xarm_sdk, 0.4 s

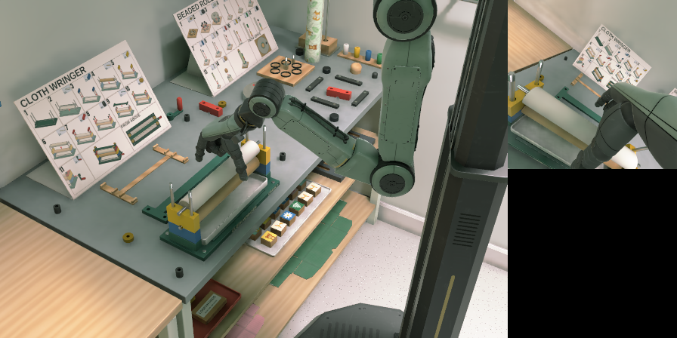R 468 -10 153, 0 0 -100, 93 -36 0, 83, tips 19 -13 147, 19 125 148, 7 53 89, -13 49 79. Base. Camera 112 1189 1119, 17 -77 -62, -98 -22 0
arm.set_servo_cartesian([467.5, -10.3, 152.9, -179.7, -0.1, 68.8])
arm.set_gripper_position(613)
arm.move_thumb(19.1, -13.0, 147.1)
arm.move_index(19.3, 125.3, 148.1)
arm.move_middle(7.4, 52.9, 89.5)
arm.move_ring(-13.3, 48.8, 79.5)
base.move(0.0, 0.0, 0.0)

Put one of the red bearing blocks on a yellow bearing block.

arm.set_servo_cartesian([464.6, -18.3, 187.0, -179.7, 0.4, 68.8])
arm.set_gripper_position(498)
arm.move_thumb(19.1, -2.6, 148.9)
arm.move_index(19.3, 114.3, 150.1)
arm.move_middle(7.4, 52.9, 89.3)
arm.move_ring(-13.3, 48.8, 79.6)
base.move(0.2, 0.0, 0.0)
